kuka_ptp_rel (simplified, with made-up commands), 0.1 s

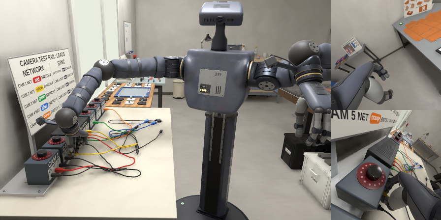R joints 92 43 -122 63 -84 100 -9, 517 -457 50, 3 -6 -100, -89 -46 0, 8, tips 15 35 124, 23 58 125, 8 59 124, -9 40 59, -21 39 54. L joints 136 71 -121 119 -107 85 -98, 498 362 298, 4 -6 -100, -82 -58 0, 34, tips 15 -23 124, 24 -71 125, 7 -72 125, -10 -40 66, -22 -39 60. Torso joints 675. Base. Camera 1156 303 544, -85 -44 -31, -46 89 1

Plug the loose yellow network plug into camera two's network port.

R: PTP_REL {A1 -0.41, A2 -0.47, A3 0.12, A4 -1.71, A5 0.25, A6 0.11, A7 -0.82}
R: GRIP(0.0)
R: SET_ring({ring_x 0.1, ring_y 0.8, ring_z -1.3})
R: SET_little({little_x -0.4, little_y 1.1, little_z -1.7})
L: PTP_REL {A1 -0.06, A2 -0.16, A3 0.00, A4 -0.07, A5 0.02, A6 -0.02, A7 0.08}
L: GRIP(33.6)
